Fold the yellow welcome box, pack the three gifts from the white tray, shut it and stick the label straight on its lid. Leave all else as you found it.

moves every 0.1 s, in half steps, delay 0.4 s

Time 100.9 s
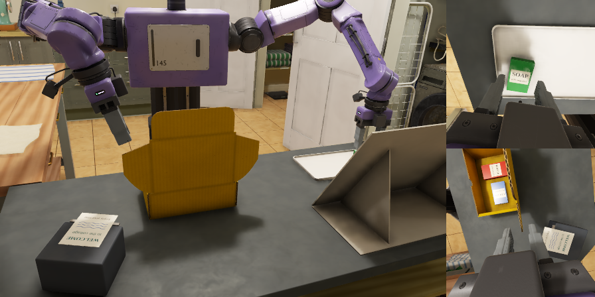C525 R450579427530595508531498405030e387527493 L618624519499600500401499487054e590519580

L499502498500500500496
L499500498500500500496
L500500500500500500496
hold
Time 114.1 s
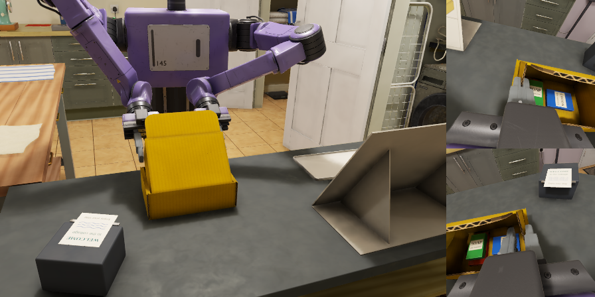C525 R456603454526549417404501471018e395506500 L501603468527549417405498468002e562541524

R468490492560512452500e353518556
R468494478576514439500e365510570 L500500500
R470492478582514436512
R475488479583514435500
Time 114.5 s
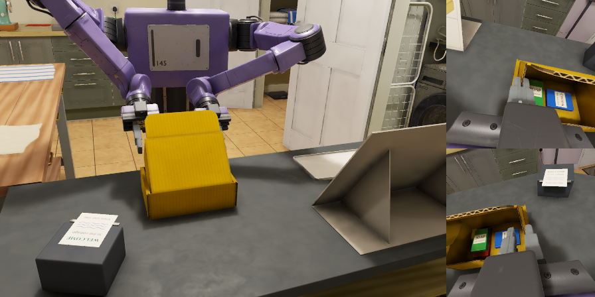C525 R454599460526550417404502471018e386508501 L502603468527549417405498468002e562541524

R482486483578512438500
R488484482564512446500
R488478477549512456500e660380519
R490478476539512463500e658412507
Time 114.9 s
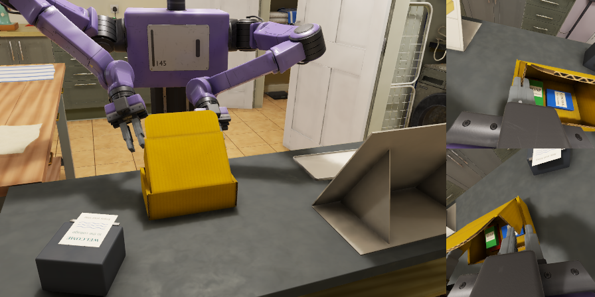C525 R448598458540570441410542489030e362509513 L501603468527549417405499468002e562541524

R493482479542510464500e623456493
R510488481558510456500e580504467
R528492480571512446500e545538444
R545494483581514439500
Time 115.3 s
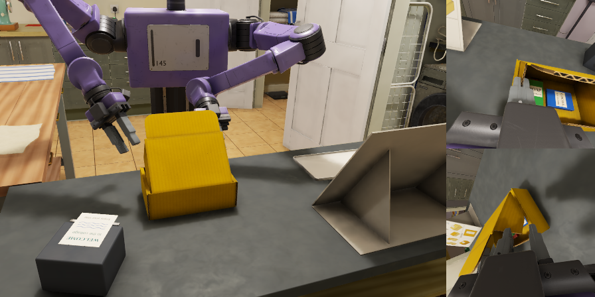C525 R445597456557573462425564512030e373496517 L501603468527549417405499468002e562541524

R553498485577512441500
R554506491553508458500
R552514495
R549520499509502491500
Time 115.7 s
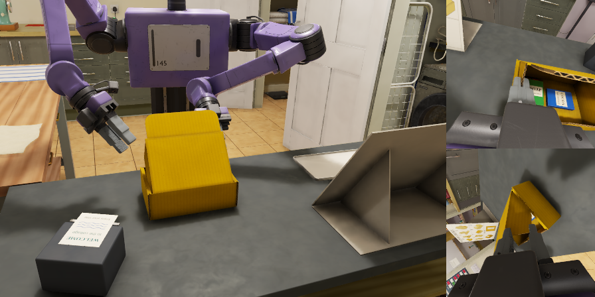C525 R447594451574565481446573541030e391494511 L502603468528549417405499468002e562541524

R546522501
R542522498e512520484
R536520499
R527512495
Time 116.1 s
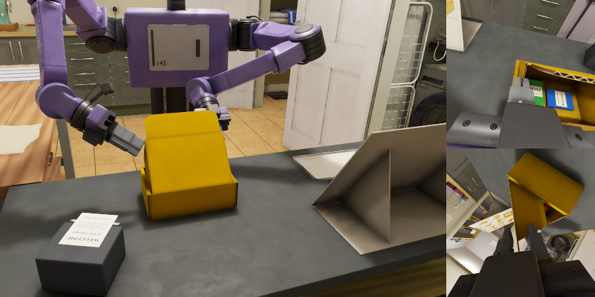C525 R455595450586551495464568564030e393502504 L502603468527549417405499468002e562541524

R517506493499500503490
R511500494499500503490
R504502498499500503473
R504504500498500501500
